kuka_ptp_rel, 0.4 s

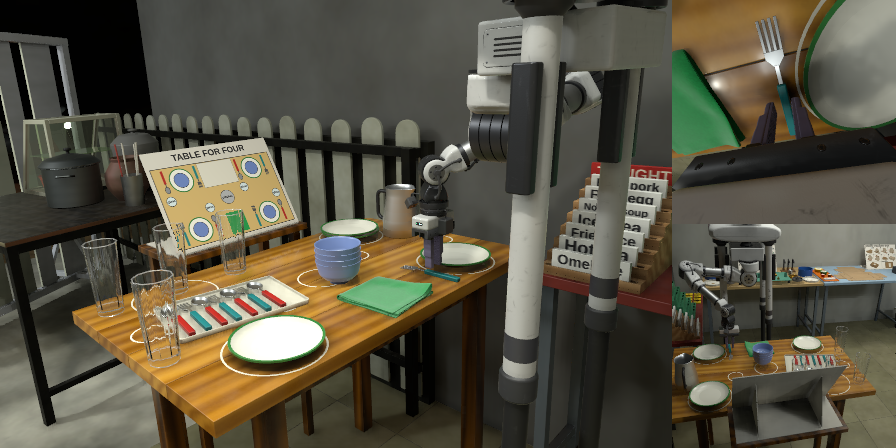R joints 91 101 -117 139 -104 64 46, 503 -142 778, 0 0 -100, 3 -100 0, 22. Torso joints 634. Base. Camera -231 838 1216, 71 -65 -27, -68 -73 -5

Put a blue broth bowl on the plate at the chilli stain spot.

PTP_REL {A1 -8.42, A2 -0.89, A3 12.11, A4 -10.14, A5 20.23, A6 3.73, A7 -14.89}
SET_torso({t1 -1.0})
